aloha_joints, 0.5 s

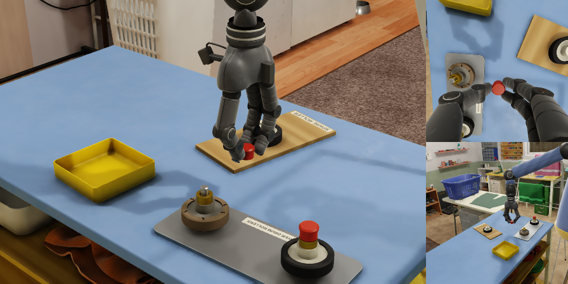R joints 69 45 -94 92 -72 -15 125, 738 -307 106, -1 0 -100, 98 18 -1, 18, tips 0 -21 176, 15 20 178, -15 20 178. Torso joints 930. Base. Camera 21 -1044 654, 58 66 -47, 75 -67 -2
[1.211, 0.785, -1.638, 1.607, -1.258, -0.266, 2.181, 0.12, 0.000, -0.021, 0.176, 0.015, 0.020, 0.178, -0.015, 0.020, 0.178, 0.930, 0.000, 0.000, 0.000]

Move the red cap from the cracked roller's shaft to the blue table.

[1.143, 0.744, -1.643, 1.504, -1.174, -0.294, 2.113, 0.02, 0.000, -0.011, 0.173, 0.015, 0.013, 0.176, -0.015, 0.012, 0.176, 0.930, 0.000, 0.000, 0.000]
